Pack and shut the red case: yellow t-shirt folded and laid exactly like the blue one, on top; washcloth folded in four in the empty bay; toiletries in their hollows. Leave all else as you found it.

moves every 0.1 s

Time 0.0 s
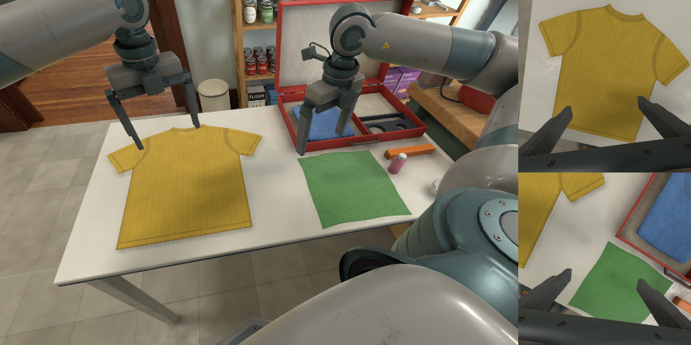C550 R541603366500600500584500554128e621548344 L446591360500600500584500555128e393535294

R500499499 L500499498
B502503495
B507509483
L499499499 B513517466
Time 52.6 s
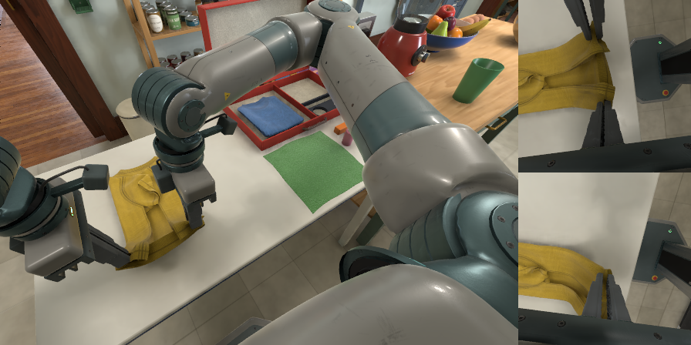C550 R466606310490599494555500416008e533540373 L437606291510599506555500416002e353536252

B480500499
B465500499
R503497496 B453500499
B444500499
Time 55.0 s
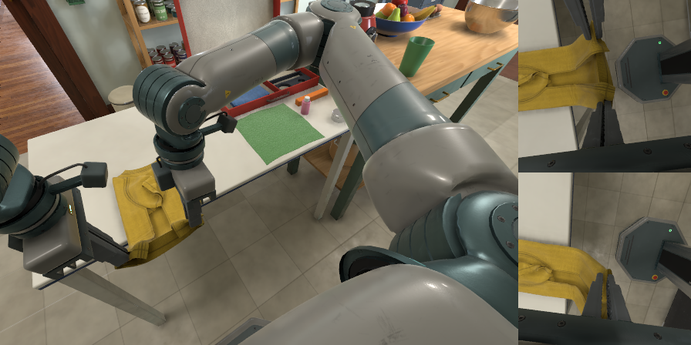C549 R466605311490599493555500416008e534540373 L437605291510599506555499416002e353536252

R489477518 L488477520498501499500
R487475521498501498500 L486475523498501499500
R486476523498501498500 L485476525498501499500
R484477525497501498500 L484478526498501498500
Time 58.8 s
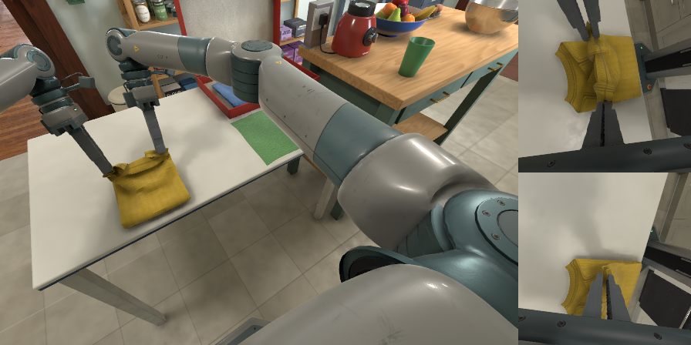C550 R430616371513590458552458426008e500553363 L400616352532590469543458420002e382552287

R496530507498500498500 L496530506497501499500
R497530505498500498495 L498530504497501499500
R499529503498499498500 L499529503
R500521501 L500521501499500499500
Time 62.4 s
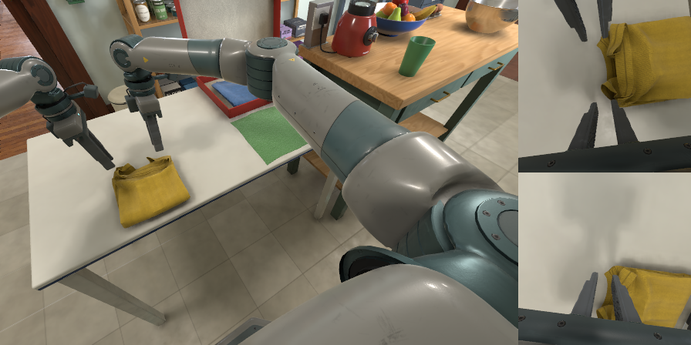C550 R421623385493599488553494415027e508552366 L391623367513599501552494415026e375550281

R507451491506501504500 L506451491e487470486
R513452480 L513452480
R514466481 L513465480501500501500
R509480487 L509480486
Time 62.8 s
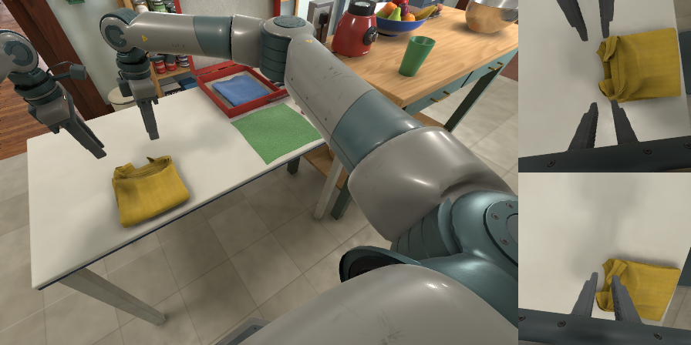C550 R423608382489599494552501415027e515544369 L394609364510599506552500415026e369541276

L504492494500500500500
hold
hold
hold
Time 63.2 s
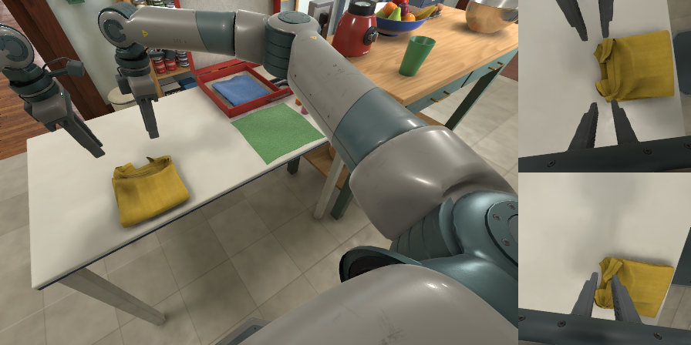C550 R424607381489599494552500415027e516543369 L394607363510599506552500415026e369540274

hold
hold
R500499500 L500499498
hold
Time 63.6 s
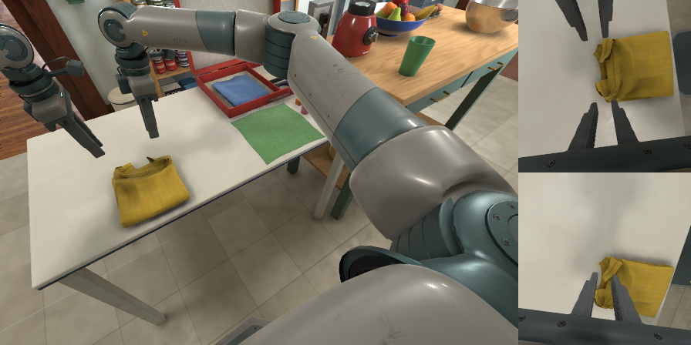C550 R424607381489599494552500415027e516543369 L394607362510599506552500415026e369540275

hold
R500499499
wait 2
R512499496503493501505e512496503 L491498496499493500506
R524500493507486501511e525496507 L481497492498485500512
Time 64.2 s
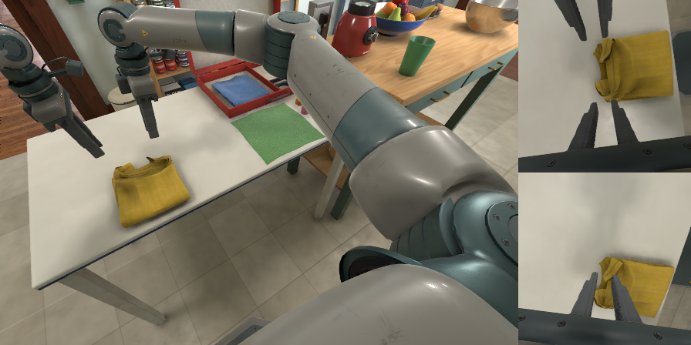C550 R425607381489599494553501415032e516543369 L394607362510599506553500415028e368539274

R533500490509480502500 L475496490498479500500
R534500487510478502506 L475495489498477500506
R531501486510477502500 L478497490498477500500
R527502485510477502506 L481498492497477500506
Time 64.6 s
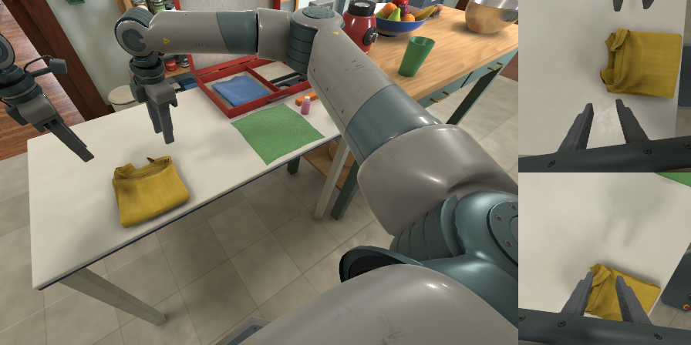C550 R434607377487599502571511430044e528542372 L386606359509599506571498430044e365539271

R523502484510477502500 L486498494497476500500
R520502482510477502508 L491498496497476500508
R515502480511477501500 L497499497496476500500
R511503477512478500508 L502499499496475500508
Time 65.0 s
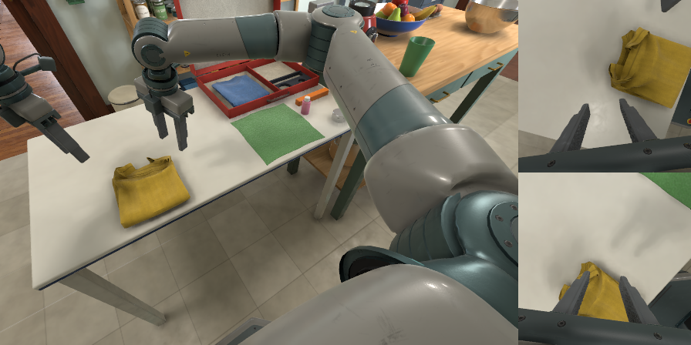C550 R440608373484598509584519449058e537542373 L382606358508600505585496448058e365539270

R506505473513478499500 L507500500495474500500
R502507470513478498508 L511501501495474501508e512497513
R497509467513477498500 L516502502495474501500e514497515
R493510466513477498508 L519503503495474501508e515498515
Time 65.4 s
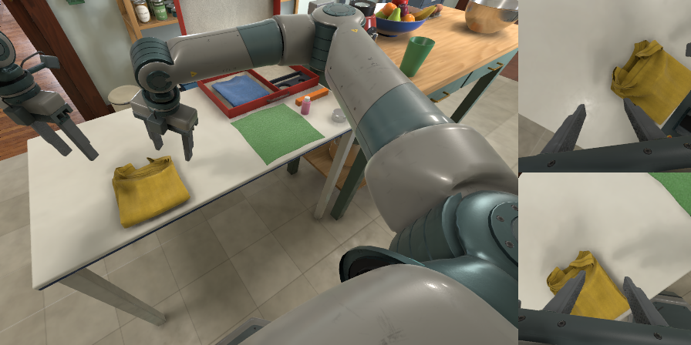C550 R442611364481596520594523477074e536542373 L385607359506600501597494478074e367538273

R490512466514478498500 L522504503496473500500e514499515
R488512468514478498508 L524505503496473500508
R485513471514478498500 L526506502496474500500
R484513475513478498503 L528507502495474500503
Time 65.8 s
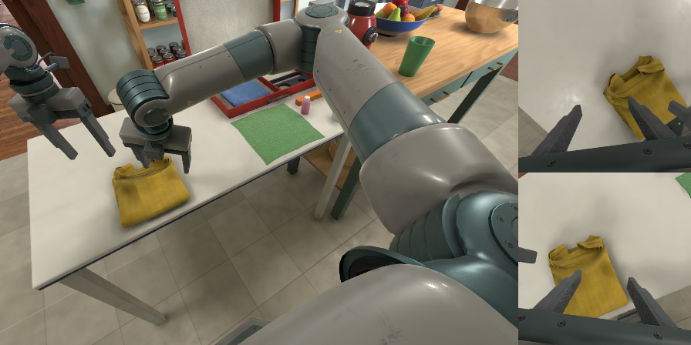C550 R438615354477593529597523504090e528542372 L392608360506600498600494507090e371537277

R481514479513478497500 L534511500496476500500
R479514481513479495504e464501491 L539515498497478501503
R478516482514479494500e461499489 L547520494498480502500
R477517483514480494503 L550525491498481503504
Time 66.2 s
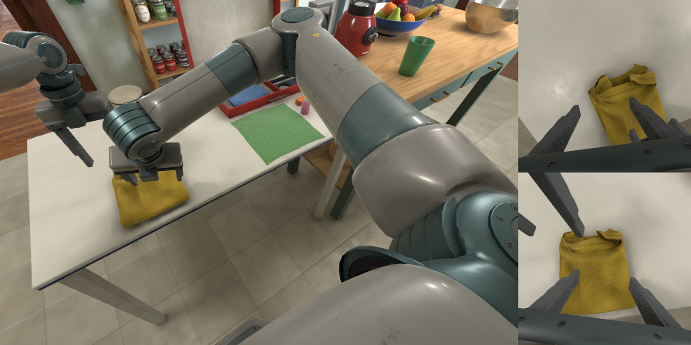C550 R433619348474590536595517527097e518542370 L402612360506600496595496530096e375538281

R480518485514480494500 L547527489498481503500
R485518488513481494500 L541527489498482502500
R491518492510486495500 L529525490498487501500e509510509
R495518495 L518523491
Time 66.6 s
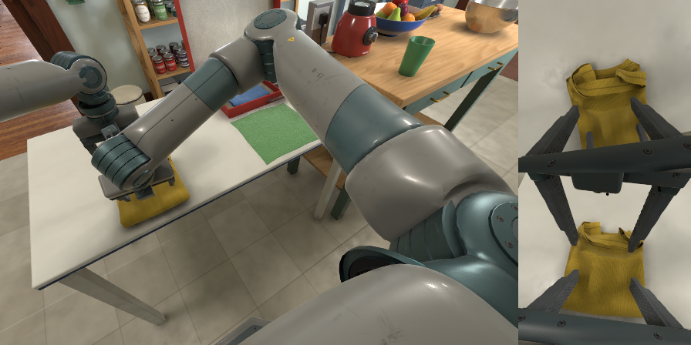C550 R426625344471585544587504550100e507543366 L417621357504600494587500550100e378541284

R498517497502496499500 L510520493500497500500
R500517499 L505517495
R500512499 L503512496
hold
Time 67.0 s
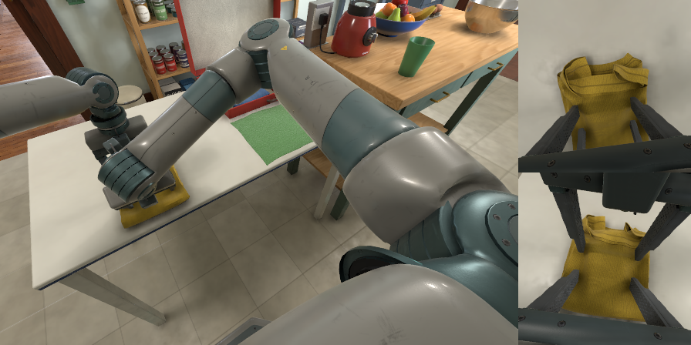C550 R426631344471585544585502553100e506546366 L419628355504600494585500552100e378544284

hold
hold
hold
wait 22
L500502500
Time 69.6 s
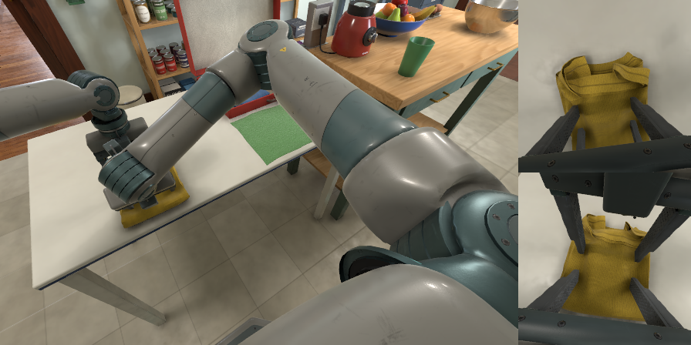C550 R426631344471585544585501553100e505547366 L419628355504600494585500552100e378544284

L500505500
L500507500
L500506500
L499504501
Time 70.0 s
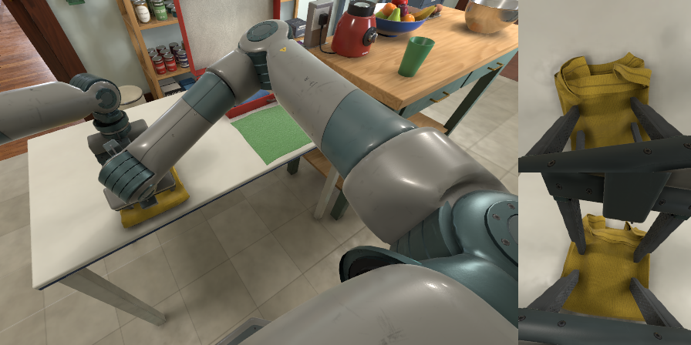C550 R426631344471585544585501553100e505547366 L419630355504600494585500552100e378546285

R501501498
R502501497 L498500503
R503501495 L497499504
R504501493 L496499506
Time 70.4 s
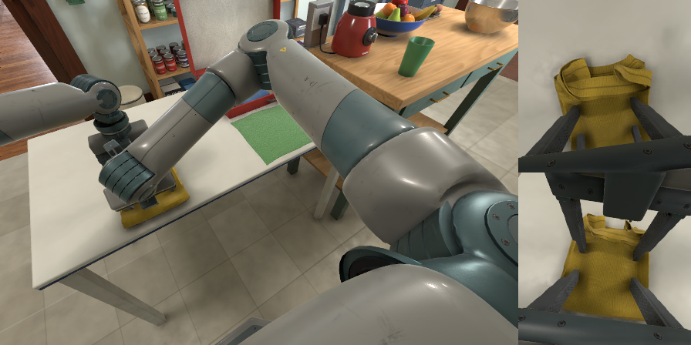C550 R426631343471585545585501553100e505547366 L419631356504600494585500552100e379546285

R506501491 L495499507
R507501489 L495499508
R507501488 L494499509
R508501487 L493499511
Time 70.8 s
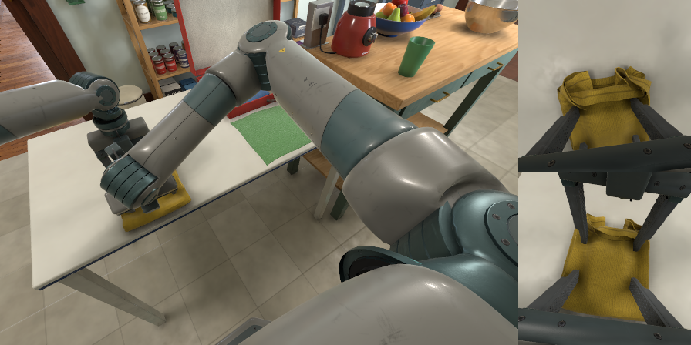C550 R427631341471585545585502553100e505547366 L417631359504600494585500552100e380547286

R508501487 L493499511
R507501489 L495499508
hold
hold
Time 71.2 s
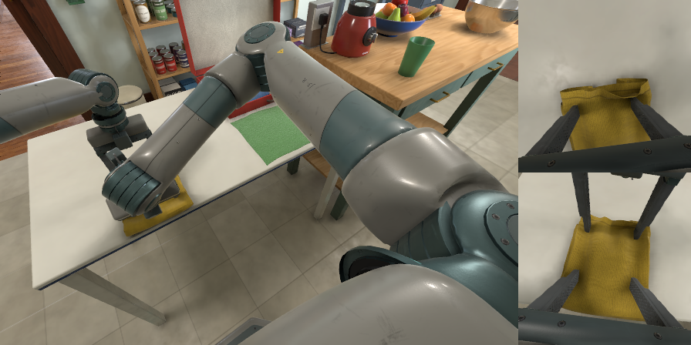C550 R429631338470584545585502553100e504547365 L415631362504600494585500552100e382548287

hold
hold
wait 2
R503501495 L503499496
R506501491 L505499492
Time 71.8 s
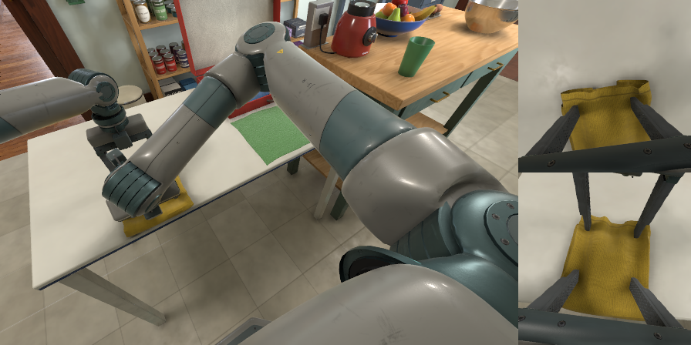C550 R429631337471585545585502553100e504547365 L415631362504600494585500552100e382548287

R508502488 L506499490
R508501487 L507499489
R508502488 L506500490
R507502488 L506500490
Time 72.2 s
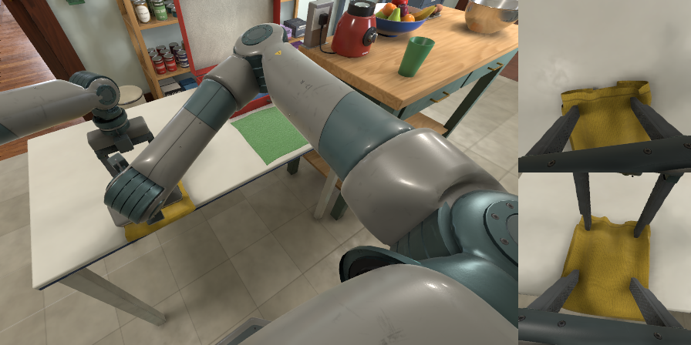C550 R432631334470584545585502553100e503548365 L417631359504600495585500552100e380547286

R507502489 L505500491e499499500
R506501490 L505499492e499497499
R506501491 L504499493
R505502493 L504499494
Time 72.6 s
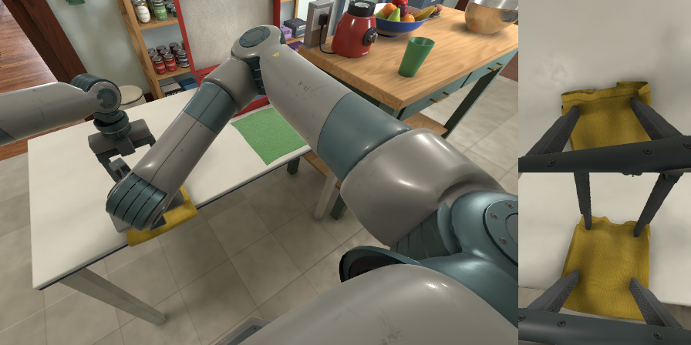C550 R433631331470584545585502553100e502548365 L418631356504600495585500552100e379546285

R504502494
L502499497
L501500498
L501502498
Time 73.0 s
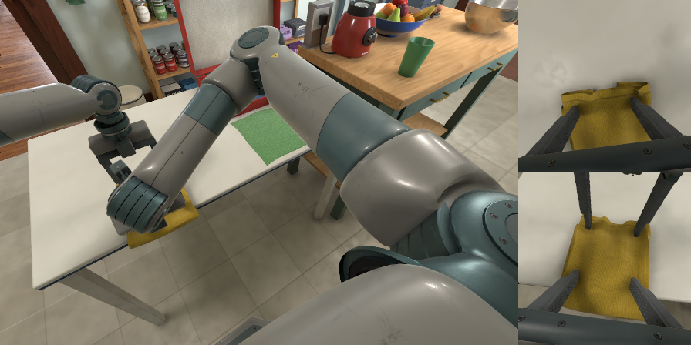C550 R434631330470584545585502553100e502549364 L419631356504600494585500552100e379546285

L501505499
L501506499
L501505499
hold
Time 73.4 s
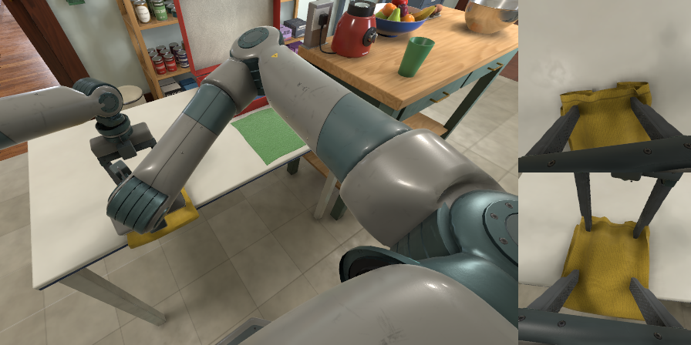C550 R434631330471584545585502553100e502549364 L419633355504600494585500552100e379547285

hold
hold
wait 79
R501488498
R502475497
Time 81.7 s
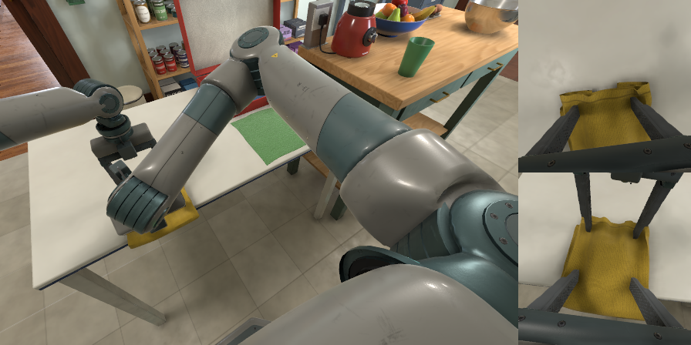C550 R434631330471585545585501553100e502548364 L419633355504600494585500552100e379547285

R502466497
R502464496500500500497
R502469496503495498500 L500500499
R502474495506490495500
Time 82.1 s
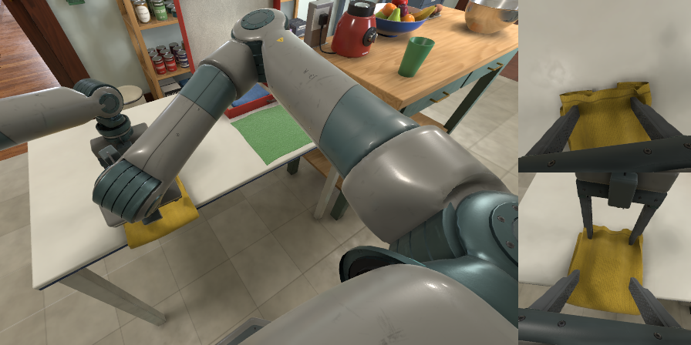C550 R434621329470585544584501554097e502541364 L419633355504600494585500552100e379547285

R504478494508486493500
R504480493509484492496
R506482492509484492500
R506485491509483492497
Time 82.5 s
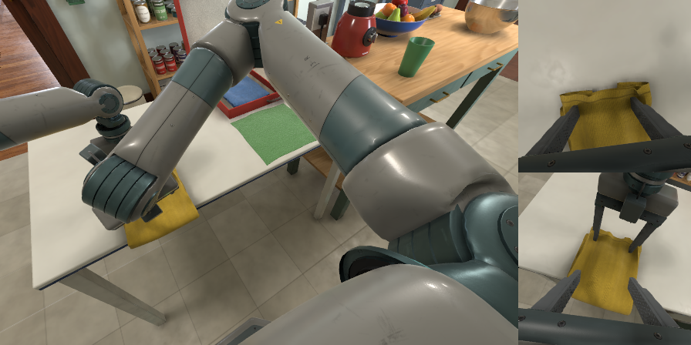C550 R435614327470583547574490566093e500533362 L419633355504600494585500552100e379547285

R506488491509483491500
R506492491510483491500
R506495491511483491500
R507497491512483491500
